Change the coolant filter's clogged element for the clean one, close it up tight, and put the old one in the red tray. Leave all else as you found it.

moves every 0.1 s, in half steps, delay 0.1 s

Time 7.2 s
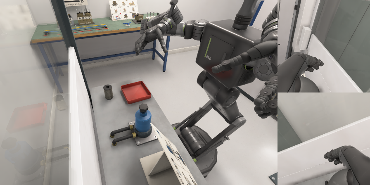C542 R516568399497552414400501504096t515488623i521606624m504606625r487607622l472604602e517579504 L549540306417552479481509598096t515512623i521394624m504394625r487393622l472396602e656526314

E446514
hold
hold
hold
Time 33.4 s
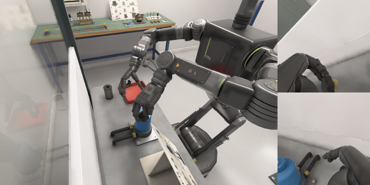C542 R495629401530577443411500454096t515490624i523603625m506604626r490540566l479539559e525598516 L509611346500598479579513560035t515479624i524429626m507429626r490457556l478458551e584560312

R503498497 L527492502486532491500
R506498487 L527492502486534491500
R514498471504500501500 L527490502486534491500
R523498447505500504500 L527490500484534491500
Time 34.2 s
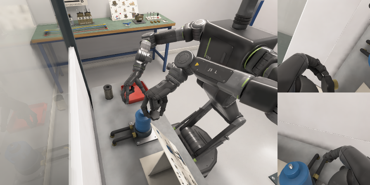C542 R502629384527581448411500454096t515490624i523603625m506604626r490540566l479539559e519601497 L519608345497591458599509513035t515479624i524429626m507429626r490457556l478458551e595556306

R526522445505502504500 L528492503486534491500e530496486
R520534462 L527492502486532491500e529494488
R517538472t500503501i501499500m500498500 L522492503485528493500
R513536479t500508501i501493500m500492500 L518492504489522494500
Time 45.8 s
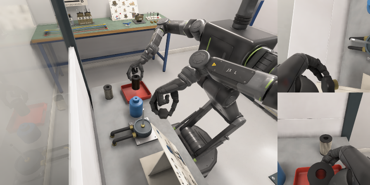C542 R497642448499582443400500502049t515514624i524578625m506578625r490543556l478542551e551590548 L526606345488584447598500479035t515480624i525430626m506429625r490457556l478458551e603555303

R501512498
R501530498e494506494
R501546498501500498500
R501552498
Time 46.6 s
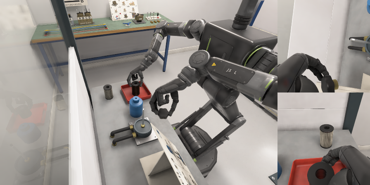C542 R497654447499582443400501502050t516513624i524578626m506578625r490543556l478542551e549595546 L526606345488584447598500479035t515480624i524430625m506429625r490457556l478458551e603555303

Rt499499500
R500500500t499498500i500502500m500502500
Rt500498500i500502500m500502500
Rt500495500i500506500m500506500r500499502l500499501
Rt500492500i500510500m500510500r500497503
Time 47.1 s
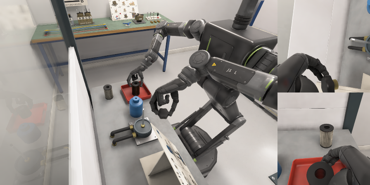C542 R497655447500582443400501502055t515511624i524581625m506581626r490543556l478542551e549595546 L526606345488584447598500479035t515480624i524430625m506429625r490457556l478458551e603555303

Rr500498506l501498505
Rr500499504l501499503
Rr500500503l501499506
Rr500500502
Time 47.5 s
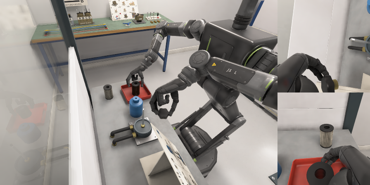C542 R497655447500582443400501502072t515503625i524590626m507590626r490540561l479540555e549595546 L526606345488584447598500479035t515480624i524430625m506429625r490457556l478458551e603555303

Rr500500502l500499504
Rr500500502l500500502
Rr500500502l500500501
Rr500500502
hold
R502496501
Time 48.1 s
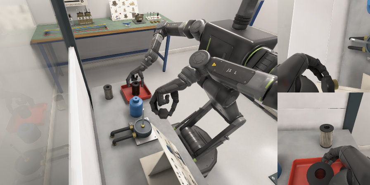C542 R497655447500582443400501502072t515503624i524590625m507590625r490540565l479539559e549595546 L526606345488584447598500479035t515480624i524430625m506429625r490457556l478458551e603555303

R502486507
R501472517
R501452530
R494440538
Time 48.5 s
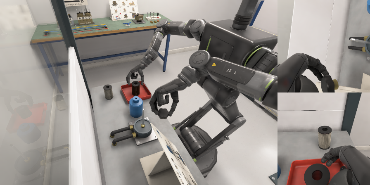C542 R497649451499582443400501502072t515503624i524590625m507590625r490540565l479539559e552590548 L526606345488584447598500479035t515480624i524430625m506429625r490457556l478458551e603555303

R465444531500504500500
R432458514500508500500
R413478497498512499500
R404490486497514501500
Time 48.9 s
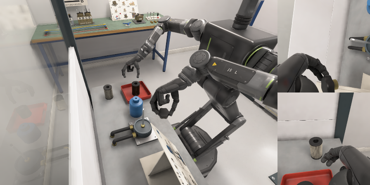C542 R485640455497582443400501507072t515503624i524590625m507590625r490540565l479539559e550588548 L527605346488584447598500479035t515480624i524430625m506429625r490457556l478458551e603555303

R401496483499514502500
R405496482499512502500
R413496484499512502500
R421498485499512502500e460516456
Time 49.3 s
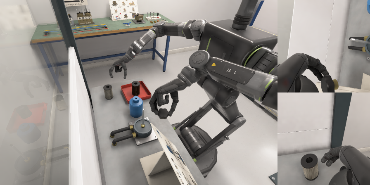C542 R464640451491581443401501516072t515503624i524590625m507590625r490540566l479539559e540595538 L526606345488584447598500479035t515480624i524430625m506429625r490457556l478458551e603555303

R440498489499510502500
R461496492499506502500
R482496496499504502500
hold
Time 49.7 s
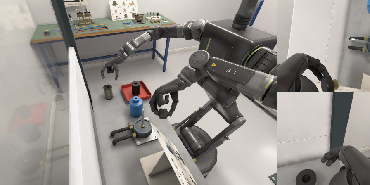C542 R454640449488581443402500521072t515503624i524590625m507590625r490540566l479539559e535596532 L526606345488584447598500479035t515480624i524430625m506429625r490457556l478458551e603555303

hold
hold
R501510492
R499524483
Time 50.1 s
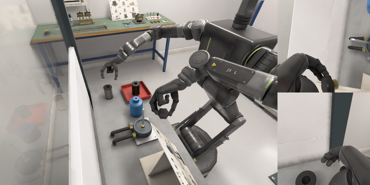C542 R454641449487581443402500521072t515503624i524590625m507590625r490540566l479539559e535597532 L526606345488584447598500479035t515480624i524430625m506429625r490457556l478458551e603555303

R498536474
R495540469
R495542471
R496536473t500503500i500498500m500497500
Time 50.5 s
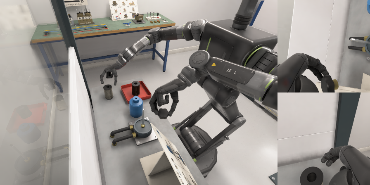C542 R452650443488581443402500521072t515503624i524590625m507590625r490540566l479539559e533602526 L526606345488584447598500479035t515480624i524430625m506429625r490457556l478458551e603555303

R497530476t500508500i500492500m500492500
R498524480t500512500i500488500m500488500
R499514489t500511500i500488500m500488500
Rt500511500i500488500m500488500
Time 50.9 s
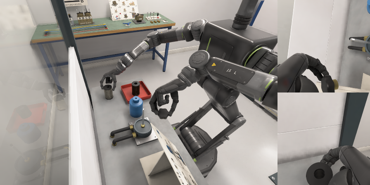C542 R451655439487581443402500521052t515513625i524579626m506579626r490540566l479539559e532605522 L526606345488584447598500479035t515480624i524430625m506429625r490457556l478458551e603555303

Rt500501500i499499500m500499500
Rt500508499i499498499m500498498r500500499l500500499
Rt501515498i499496499m500496498r500500497l501500497
Rt501516498i499493499m500494498
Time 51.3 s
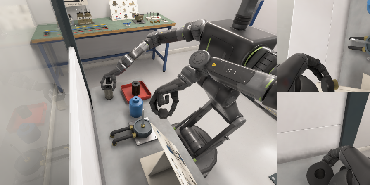C542 R452655439487581443402500521050t516513624i524579625m507578625r490540564l479539558e532605522 L526606345488584447598500479035t515480624i524430625m506429625r490457556l478458551e603555303

R502488501t500517498i499490499m500491499r500500497l501501497
R502474501r500500497
R503452497l500500498
R510428489500498500500r500500497l500500498
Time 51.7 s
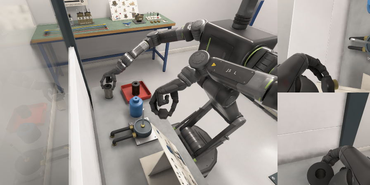C542 R452651439487581443402500521049t515513624i524578625m507578626r491540561l479540555e531604523 L526606345489584447598500479035t515480624i524430625m506429625r490457556l478458551e603555303

R520414477500492500500
R531412464500486500500t502517498r500501497l500501498
R538416453500482500500
R541416446500480500500
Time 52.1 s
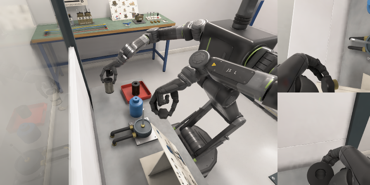C542 R457633432492581442401500513049t515513625i524578625m507578626r491541557l479541553e529597524 L526606345488584447598500479035t515480624i524430625m506429625r490457556l478458551e603555303

R543418445501480498500m499492498r499501499l500501498
R542418446499480497500
R545420445498480499500
R546424441500480500500r500502499
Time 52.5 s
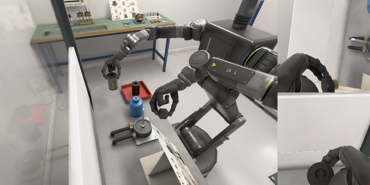C542 R467616420502581441400501498049t515513625i524578625m506577626r490541557l478542551e525592520 L526606345488584447598500479035t515480624i524430625m506429625r490457556l478458551e603555303

R549434438500480500500e477472467
R556444430498478499500
R559460427498478499500
R562474423498478499500
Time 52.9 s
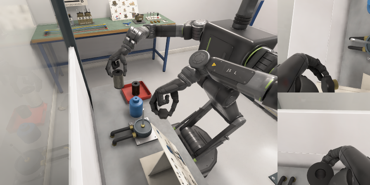C542 R479605406511580442402501483049t515513625i524578625m506577626r490543556l478542551e520587511 L526606345488584447598500479035t515480624i524430625m506429625r490457556l478458551e603555303

R564486420500480500500
R564496420500480500500
R566500418498480499500
R566502418498482499500
